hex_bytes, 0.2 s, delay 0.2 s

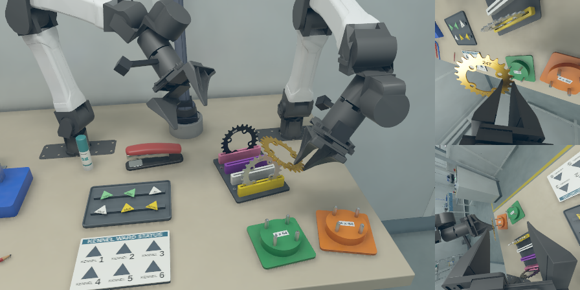R -60 359 626, 53 60 -60, -75 66 1, 75. L 162 457 597, -54 81 -22, 84 48 -26, 18. Camera 1408, -1 57 82, 100 1 0

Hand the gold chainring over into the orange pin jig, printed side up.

8007FF80080080080000A7F6A8583360D8767C4D30
